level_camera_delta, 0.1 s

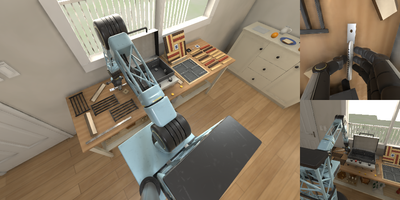R -334 926 752, -12 97 21, -46 -25 86, 15, tips 0 -19 175, 30 19 178, 0 19 178, -30 19 178. Base. Camera 955, 0 85 53, 100 0 0

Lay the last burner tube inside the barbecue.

R495499501484500491485t500502499i500498499m500498499r500497499 B500500500
